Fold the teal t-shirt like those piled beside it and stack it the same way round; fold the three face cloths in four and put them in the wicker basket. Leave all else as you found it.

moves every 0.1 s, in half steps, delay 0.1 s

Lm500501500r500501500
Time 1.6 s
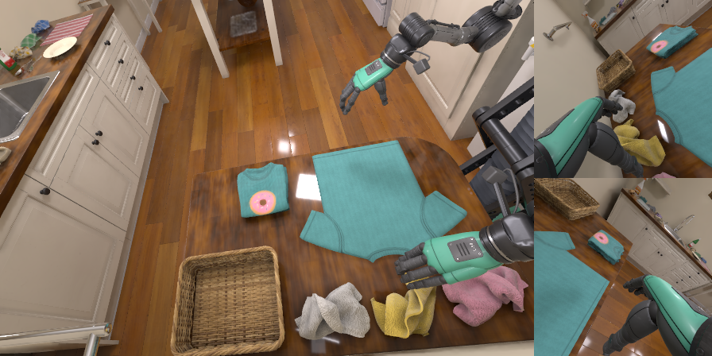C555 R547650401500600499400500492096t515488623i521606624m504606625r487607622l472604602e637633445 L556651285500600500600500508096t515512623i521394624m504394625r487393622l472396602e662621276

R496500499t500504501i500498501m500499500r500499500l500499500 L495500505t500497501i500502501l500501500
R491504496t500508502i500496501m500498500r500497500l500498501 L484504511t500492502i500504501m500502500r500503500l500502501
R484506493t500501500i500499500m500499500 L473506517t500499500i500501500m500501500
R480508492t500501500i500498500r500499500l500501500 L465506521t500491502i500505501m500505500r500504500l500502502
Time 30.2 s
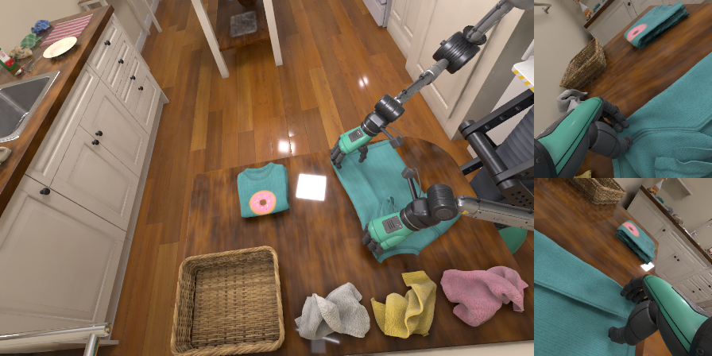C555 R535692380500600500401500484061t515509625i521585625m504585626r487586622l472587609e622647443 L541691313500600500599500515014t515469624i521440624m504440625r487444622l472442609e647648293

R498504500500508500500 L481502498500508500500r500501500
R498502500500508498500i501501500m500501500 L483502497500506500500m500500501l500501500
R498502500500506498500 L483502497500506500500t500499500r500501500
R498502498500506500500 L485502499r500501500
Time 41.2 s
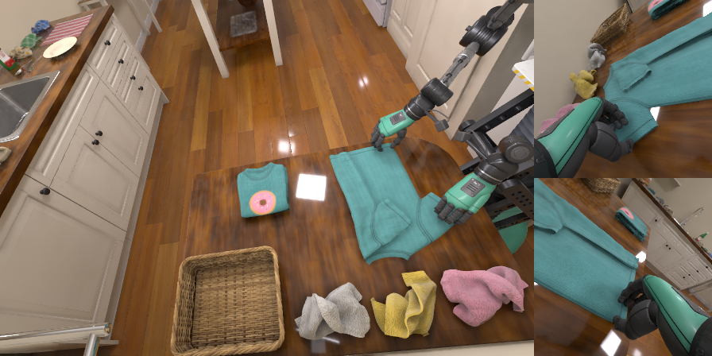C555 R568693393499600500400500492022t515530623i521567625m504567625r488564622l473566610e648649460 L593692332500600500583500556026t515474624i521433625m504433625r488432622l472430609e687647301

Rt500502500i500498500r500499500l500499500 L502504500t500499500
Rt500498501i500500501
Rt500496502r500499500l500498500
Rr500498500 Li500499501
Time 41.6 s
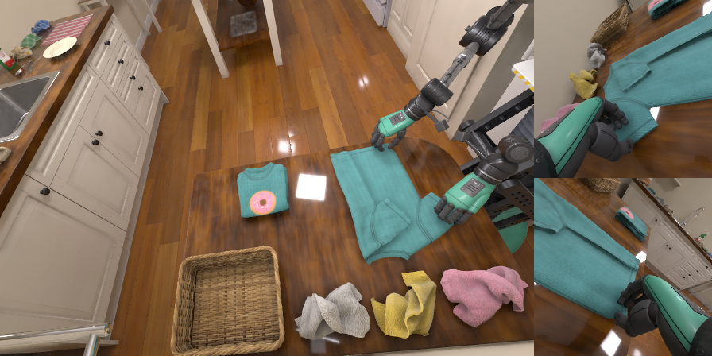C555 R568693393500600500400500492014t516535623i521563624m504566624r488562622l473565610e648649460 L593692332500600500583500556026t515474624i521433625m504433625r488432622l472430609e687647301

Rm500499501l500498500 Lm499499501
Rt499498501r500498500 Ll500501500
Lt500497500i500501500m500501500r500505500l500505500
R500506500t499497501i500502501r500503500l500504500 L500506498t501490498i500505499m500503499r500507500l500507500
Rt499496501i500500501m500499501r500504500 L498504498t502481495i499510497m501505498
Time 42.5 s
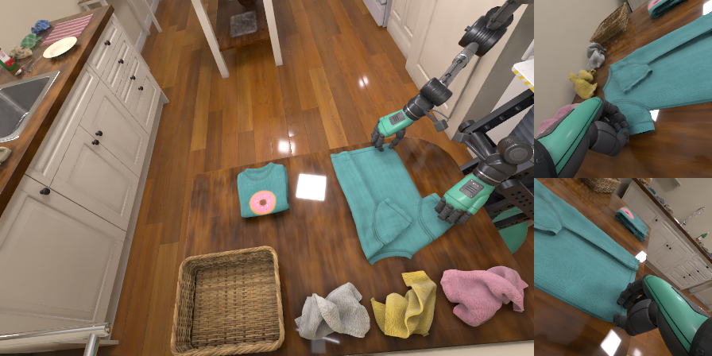C555 R568693393500600500400500492016t515532625i521563625m504563625r488562622l473564610e648649460 L592692331500600500583500556000t516456620i520442623m504441623r488439622l472437609e687647301

Rt501517494i499492497m500496498 L497504496r500503500
R498504500t502521491i499489496m500495498 Lt502481490i499515495m500505499r500503500l500503500
R498504500t502518491i499489496m500495498r500499500l500499500 L498504498t502482491i499514495l500503500
R498504500t504523488i500486495m500494498 L498504498t503479489i499516494m501505498r500502500
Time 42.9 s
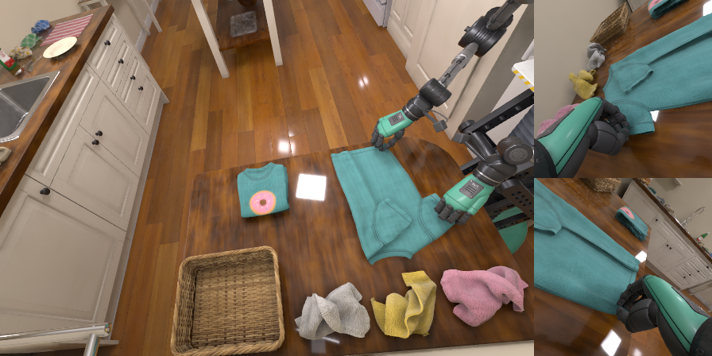C555 R567693393500600500400500492000t515544621i520558624m504559623r488558622l473560610e648649460 L592692331500600500583500556000t516455620i521442624m504444623r488443622l472440609e686647301

R496504501t504525486i500484494m500494498 L497506496t503478489i499516494m501505499r500502500l500502500
R496506501t504525486m501494498r500499500l500499500 L497504496t503477487i499517493m501506498r500502500l500502500
R496506499t504525486i498483494m501493498 L495504497t503476487i499518493r500502500
Rt504525486i498483493r500498500l500498500 Li499519493m500506498r500502500l501502500
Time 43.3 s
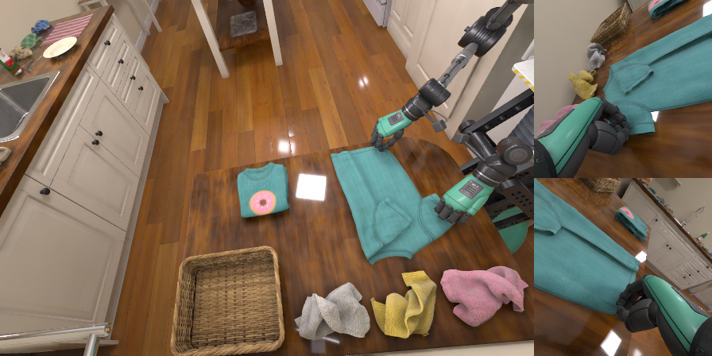C555 R567693393500600500400500492000t515545621i522558624m504558623r488557622l473559610e647649459 L591692331500600500583500556000t517455620i521442624m505445623r488445622l472443609e686647301

Rt504526486
Ri499482493m500493497r500498500l500498500 Lt503475486m500507497r500502500l500502500
Li495518492m500507497
L500506502t503474486r500502500l500502500
R498506502t505527485i500481492m500492497 Li497519492
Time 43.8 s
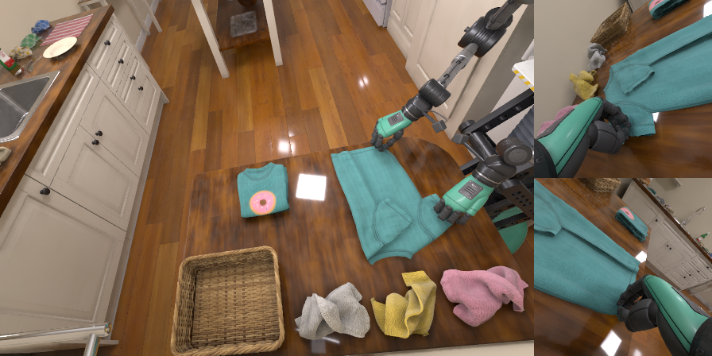C555 R567693393500600500400500492000t514545621i520558625m504557624r488555622l472557610e647649459 L591692331500600500583500556000t516454620i523444625m504445624r488447622l472446609e686647301

Lm501508496
Li503521491m501509496
Rr500499500l500499500
Rt505527485i498481492 Lr500501500
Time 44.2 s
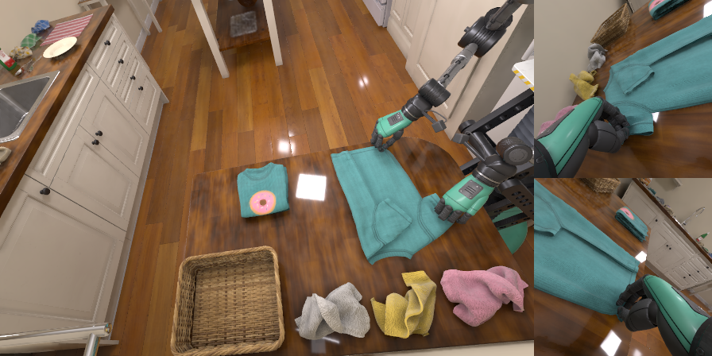C555 R567693393500600500400500492000t514546621i522558625m504557624r488554622l472556610e647649459 L591692330499600500583500556000t517453621i522442626m504445624r488449622l473447609e686647301

Lm501508496
Rm501491496 Li498522490l500501500
hold
Rr500499500 L500506500
R500502502 L498498500
R498500502499500496500 L496490501502502498500
R498496502l500499500 L494480501502504498500
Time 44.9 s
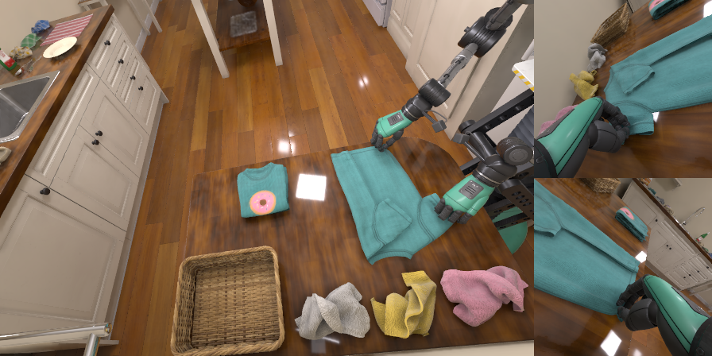C555 R567693393500600500400500492000t514546621i521558625m504557624r488553622l472555610e647649459 L591691330500600500583500556000t517452621i523442626m504446624r488450622l473448609e686647301

R498492502501500496500 L494474499501506496500
R498488500501500496500 L492472500501508496500
R498486498 L490470500503508495500
R498486500499500496500i499480491 L485470499503510495500
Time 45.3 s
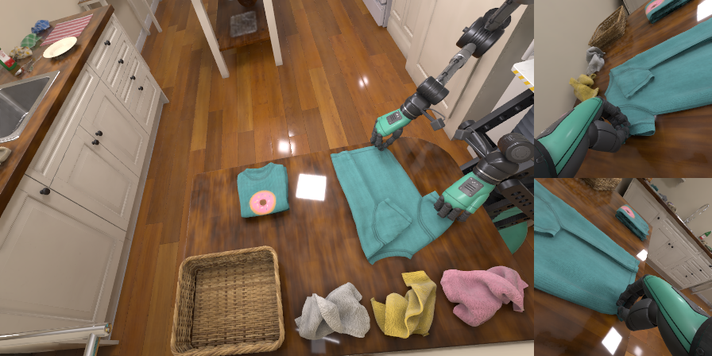C555 R566691393503600500400503492000t514546621i521558625m504557624r488553622l472555610e646649459 L590687330502600501585497553000t517452620i523442626m504446624r488450622l473448609e684648301

R498486500501500494500 L485470499503510495500
R496486501501500494500t505527485i497481492 L481470498503512495500
R496488499501500494500i493486494m501490496 L477472498503514495500
R494488499501500494500 L471472497503516495500
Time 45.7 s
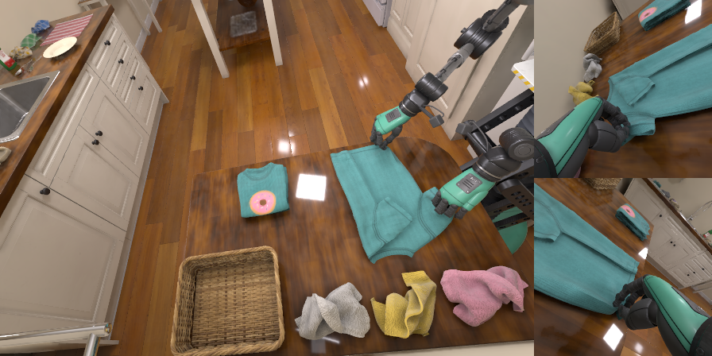C555 R566689393506600501401507492000t515548621i527553624m504558625r488553622l472554610e644649458 L587680330506600503588493546000t517452620i523442626m504446624r488450622l473448609e679649300

R493486497501500494500i495484493 L467472496503516493500
R492486500500500492500 L460474495503520493500
R490488500500500492500i497483492 L455476497503522493500
R488492500500500492500r500499500 L451480497502522491500t503476486
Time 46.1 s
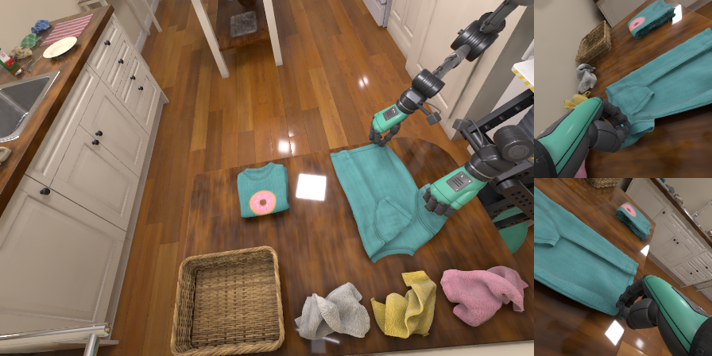C555 R565686393511599501401512492000t512549621i520555625m504559625r488553622l472554610e641649456 L580675330511599504593488534000t517452620i523442626m504446624r488450622l473448609e670651299

R485494499500500492500m501488495l500499500 L450488495503522493500
R485498499500500492500 L450496495503524493500
R487500498500500492500 L453504497501526494500
R485500499500500492500 L451510497500526492500m500509496
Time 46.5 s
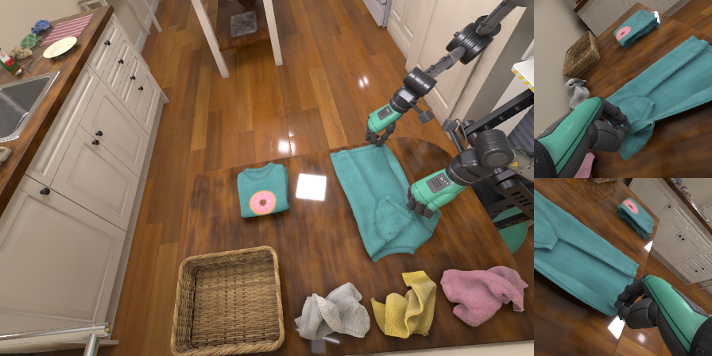C555 R562685393517598501402518492000t513549621i524554625m504559626r488552622l472554610e636649454 L570672329517598503597482518000t517452620i523442626m504445624r488450622l473448609e657651298

R485500499501500494500 L453514497500524492500
R485502499501500494500 L455516497501522494500
R486502501501500494500 L461518497501522496500t503476486
R488502500 L467518498501520496500
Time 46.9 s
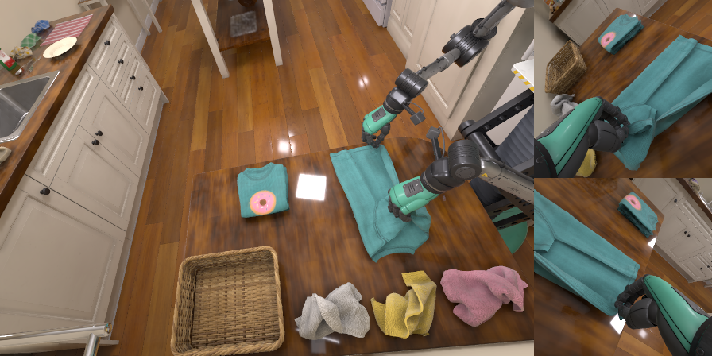C555 R559685392523597502403523492000t513549621i524554625m504559626r488552622l472553610e632649451 L560675328524597499597476500000t517451620i523442626m503446624r488450622l473448609e646649297

R488504500499500496500 L471518499500516498500
R489506498499500496500 L475518499500514498500
R490508500 L478520500500512498500
R492508500502500498500 L480522500500512498500
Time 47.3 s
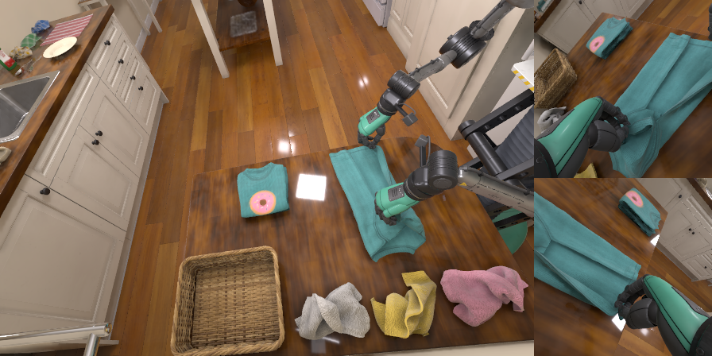C555 R557686392526597502404526492000t513549621i524554625m504559626r488552622l472553610e630649449 L553679328526596496596473488000t517451620i523442626m503446624r488450622l473448609e640647297

R492508500 L484522499500510500500
R494508499 L485520499500508500500
R494508499 L490518500500506500500
R494508499 L492516500500506500500
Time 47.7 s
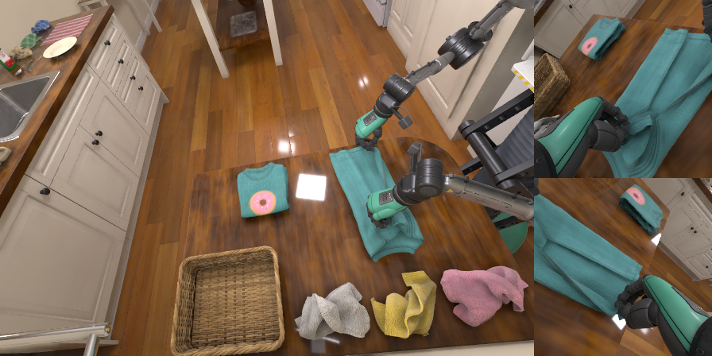C555 R555688392527596503404527492000t513549621i524554625m504559626r488552622l472553610e628649448 L550683327527596494594472481000t517451620i523442626m503446624r488450622l473448609e637647297

R496506499 L494514499500504500500
R498504500500500498500
hold
hold
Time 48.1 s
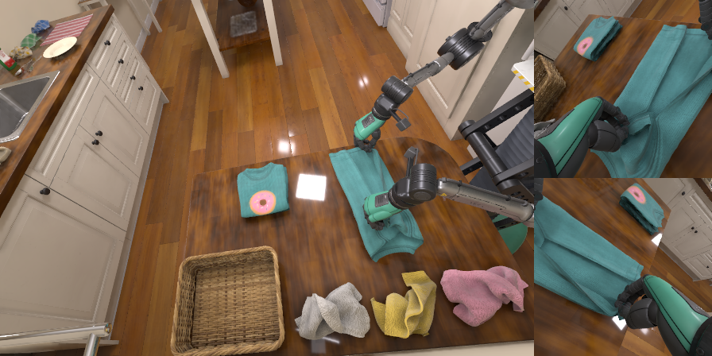C555 R554689392528596502404528492000t513549621i524554625m504559626r488552622l472553610e628648448 L548686327527596493593472478000t517451620i523442626m503446624r488450622l473448609e636646298

hold
R500500500500500502500 L498500498500502500500
R498500498499498504500 L494502499500502502500
R496502499499496504500 L491504498501502504500
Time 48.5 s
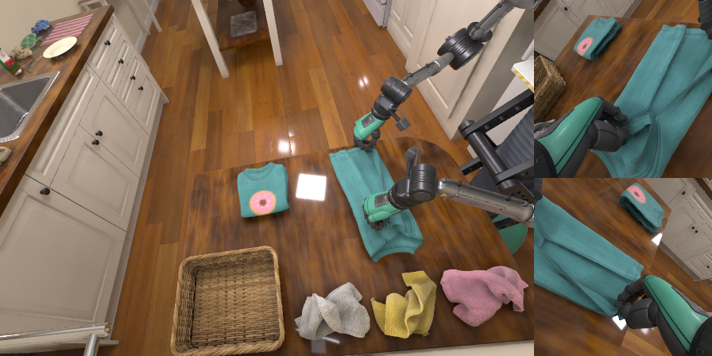C555 R554689392527596502404527492000t513549621i524554625m504559626r488552622l472553610e628648448 L548686327527596493593472477000t517451620i523442626m503446624r488450622l473448609e636646298

R496502499499496504500 L491504498501502506500
R496504499499496506500 L491504498501502506500
R496502499500496508500 L491504498502504508500
R496502499500496508500 L491502498504504509500
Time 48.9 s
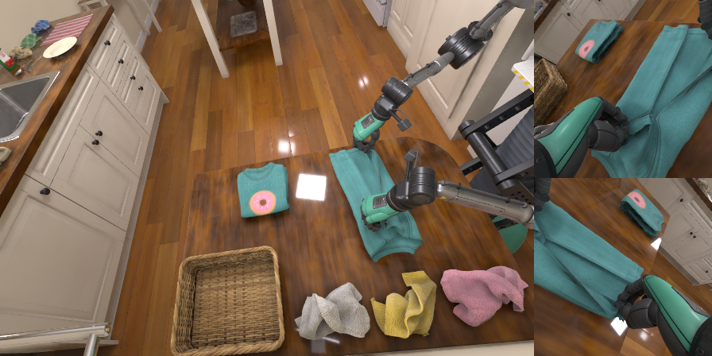C555 R553690392523597502403523489000t513549621i524554625m504559626r488552622l472553610e628648449 L546687327523597494594476475000t517451620i523442626m503446624r488450622l473448609e636646297

R498502498500498510500 L491500498504502509500
R500502498498498511500t505517491i496487494m500490496r500501500l500501500 L494500499504500509500t502484492i497518493m501506497r500499500l500499500
R500500500498500511500t503500499i497497498m500496498r500505500l500505500 L498500498502500512500t500501500i497507497m501500499r500494500l500495500
R500500502498500513500t502487503i498504500m500500499r500508500l500507500 L500500498502500512500t499513504i498500500m501496501r500492500l500493500
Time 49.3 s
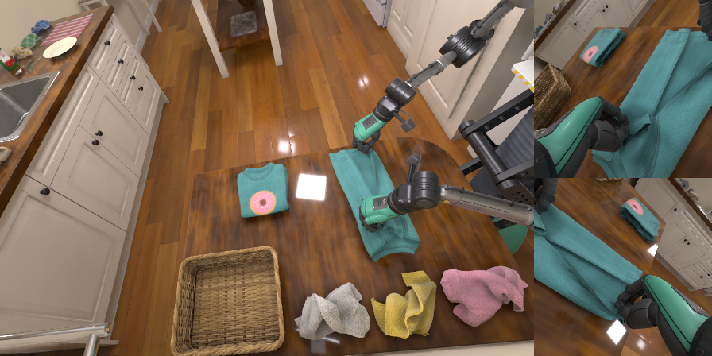C555 R552690391516599502402516487000t513549621i523554625m503559626r488552622l472554610e630649450 L544688327516599496595483474000t517451620i524442626m503446624r488449622l473447609e638647297

R502500500499500515500t503485504i499504501m501500500r500506500 L500498500502500512500t498514504i497500499l499493500
R502498500499500515500t504482504i499508501m501504500r500507500l500506500 L500500500505500513500t499519504i498496499m500492501r500492500l499492500
R502498502499500515500t501490502i499504501m500503501r500503500 L500500500505500515500t499509502i499497500m500497501r500497500l500496500
R502500502497500515500t500493500i500506500m500505500r500506500l500506500 L502500500505500513500t500507500i500493500m500494500r500494500l500493500
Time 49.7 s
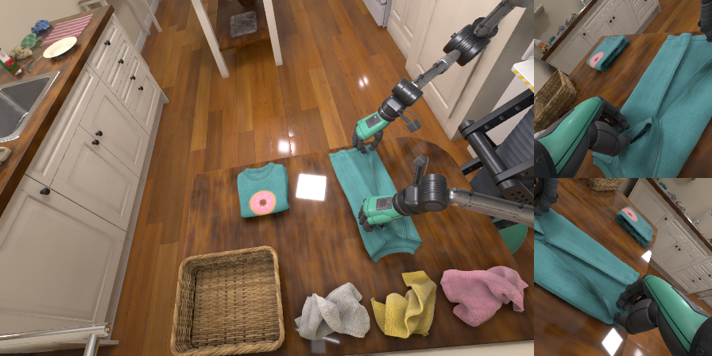C555 R552690391506600501401506487013t516533625i521561626m504560625r488560622l472562610e634649452 L543688326506600498596493473012t515467624i520441625m504440625r488440621l472438609e642648296

R504500499497500515500t499500500i500501500m500501500r500502500l500503500 L502496500503500514500t500501500i501498500m500498500r500498500l501497500
R502498500499500515500t499497500i500505500m500505500r500506500l500506500 L502498500503500514500t500504500i501495500m500495500r500494500l500494500
R502498500499500515500t500499500i500501500m500502500r500502500l500502500 L502498500505500513500t500501500i500498500m500498500r500498500l500498500
R502498502498500513500t500495500i500505500m500506500r500505500l500505500 L502498500505500513500t500505500i500495500m500495500r500495500l500495500
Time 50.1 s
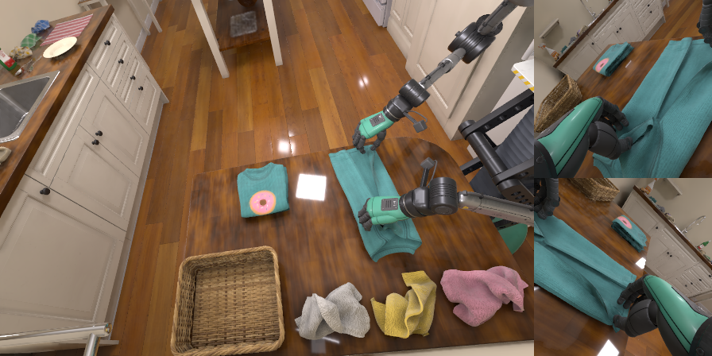C555 R552690391495600499401495487020t515529625i521565626m504564625r488565622l472567610e638649455 L543687327496600501596504473021t515471625i521436625m504435626r488435622l473433609e648648295

R502498502498500511500t500499500i500501500m500501500r500501500l500501500 L502496500504500511500t500502500i500498500m500498500r500498500l500499500
R502496500498500511500t500496500i500504500m500504500r500504500l500504500 L500496500502500510500t500504500i500496500m500496500r500496500l500496500
R502498500500500508500 L500498500502500508500r500497500
L500500502501500506500
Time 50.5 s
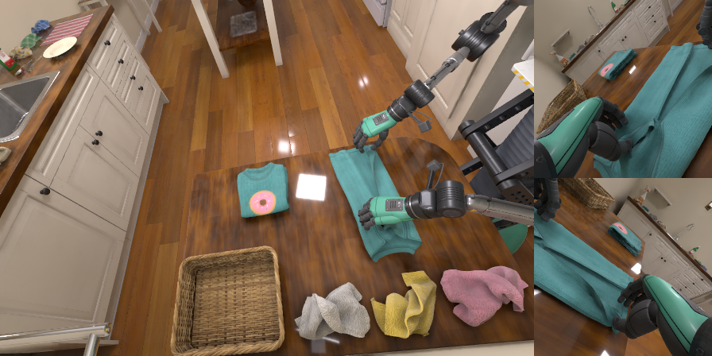C555 R552689391487599498402487487027t515526625i521568626m504568625r488569622l472571610e642650456 L543687327488599503596512473028t515474625i521432625m504432625r488431622l472429609e652649294

R500500500500500502500
hold
hold
R500494498499500504500t500499500i500501500m500501500r500501500l500501500 L504496501500500502500t500501500i500499500m500499500l500499500
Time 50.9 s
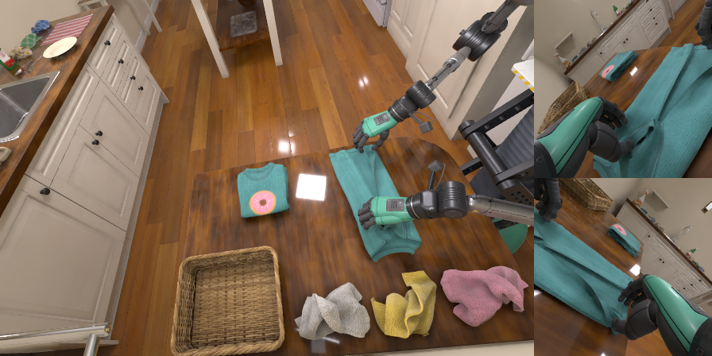C555 R552689391486599498402486487030t515524625i521570626m504570625r488570622l472572610e643650456 L543687327487599503595514473031t515476624i521430625m504430625r488429622l472428609e653649294

R501490496497500507500t500498500 L507494503503500506500t500502500r500499500
R503488493498500509500i500502500m500502500r500502500l500502500 L507492505503498507500
R502486491500500510500r500501500 L507492505502498508500i500499500m500499500r500499500l500499500
R502486489500500510500t500498500i500503500m500503500r500502500l500503500 L507492507502500508500r500499500
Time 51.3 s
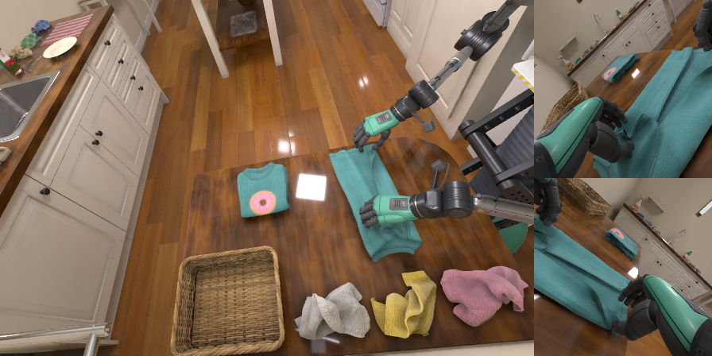C555 R552687390481598497403481488033t515523625i521571626m504571625r488572622l472573610e644650457 L544686328483598505595518474033t514477624i521429625m504429625r488429622l472427609e655649294

R502488487498500511500i500501500m500501500l500502500 L507494507502500508500t501502500i500498500m500498500r500499500l500498500
R502490487498500511500t500497500i500503500m500503500r500503500l500503500 L509496506503500506500r500499500
R502492487500500508500i500501500m500501500r500501500l500501500 L507496507503500506500i500499500
R501496485t500497500i500502500m500502500r500502500l500502500e497502494 L507500505
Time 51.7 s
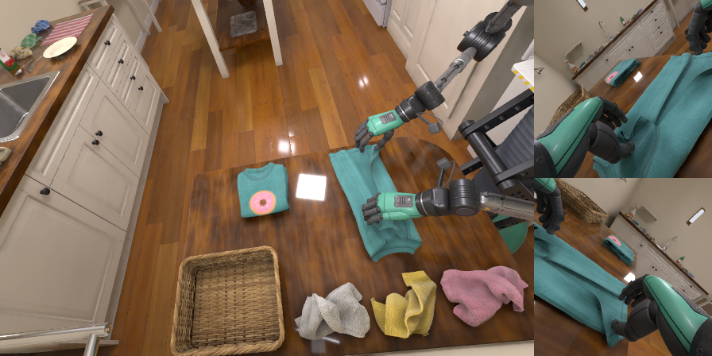C555 R552685388474596496404473488038t515521625i521573626m504574626r487574622l472576610e646650456 L546684329478597507594523474036t515479624i521428625m504428626r488428622l472425609e659650294

R501502482 L507504505
R500506480 L505508505
R502510477 L505510505
R503512475 L505510505
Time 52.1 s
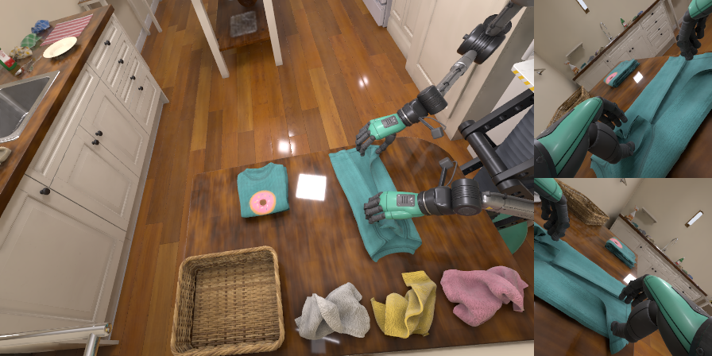C555 R552686384473596497405473488041t515518625i521575626m504575626r487575622l472578610e645651453 L547685330477597507594524474037t515479624i521428625m504427626r487427622l472425609e661650295

R502514477 L505508505
R501512484 L498506502
R500508490 L492502502
R498506498 L484500501
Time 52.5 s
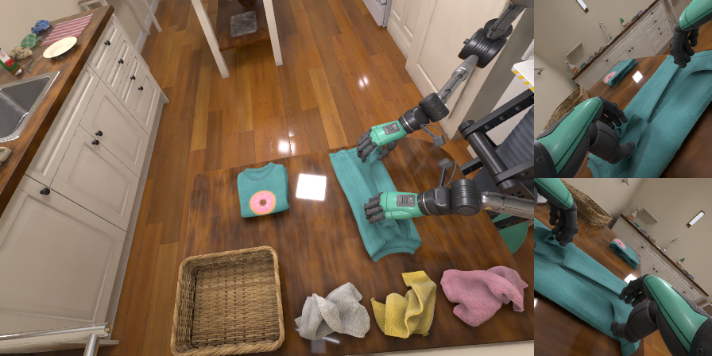C555 R553688380473596497405473488042t515518625i521575626m504575626r487575622l472578610e645652449 L547687331477597507594524474037t515479624i521428625m504427626r487427622l472425609e661650296

R493504505 L480498502
R488502511 L474498501
R483500516 L471500499
R479500518 L471500497
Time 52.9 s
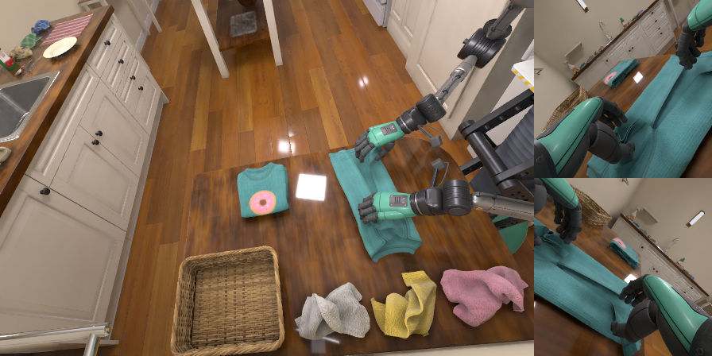C555 R551689381473596496405472488042t515518625i521575626m504575626r487575622l472578610e645652449 L542687331477597507594524474037t515479624i521428625m504427626r488427622l472425609e657650296

R479502518 L473498497
R479500516 L473498499
R479498516 L475498499
R477500517 L475500499
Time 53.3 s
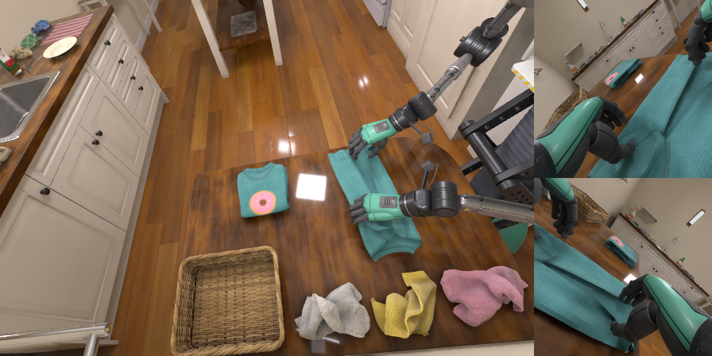C555 R546689384473596496405472488042t515518625i521575626m504575626r487575622l472578610e642651451 L537687331477597507594524474037t515479624i521428625m504427626r487427622l472425609e652650297

R477500517 L475500499
R474500515 L475500499
R472498515 L475498499
R474500515 L477498498
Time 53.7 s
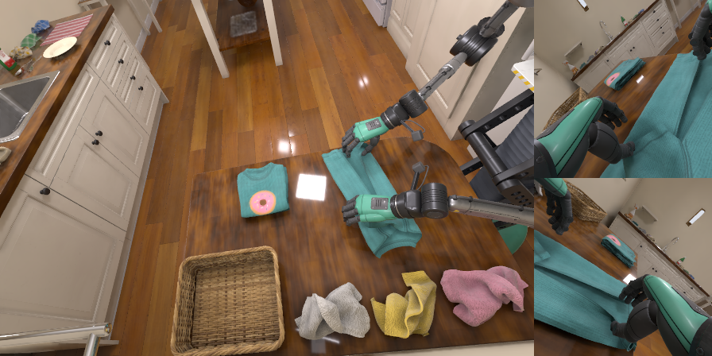C555 R541689388473596496405473488042t515518625i521575626m504575626r487575622l472578610e639651452 L531687330477597507594524474037t515479624i521428625m504427626r487427622l472425609e647650298

R476498513 L482500499
R481498510 L484500499
R487498507 L485498499
R491496504 L487496498
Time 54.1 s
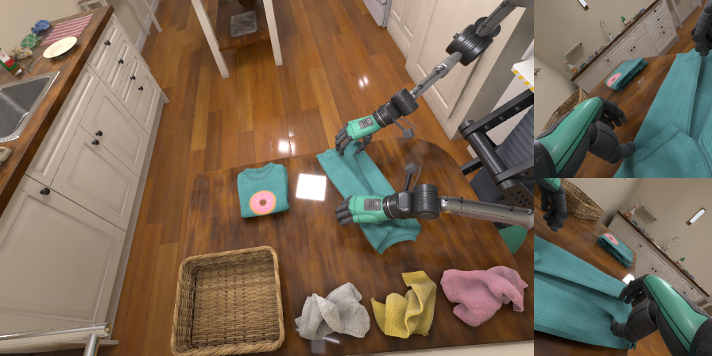C555 R536689390473596497405473488042t515518625i521575626m504575626r487575622l472578610e636650453 L527687330477597507594524474037t515479624i521428625m504427626r487427622l472425609e643649299

R492494502e489496506 L489494498
R492492502 L491492498
R494488501 L492488500
R496486501 L494484499
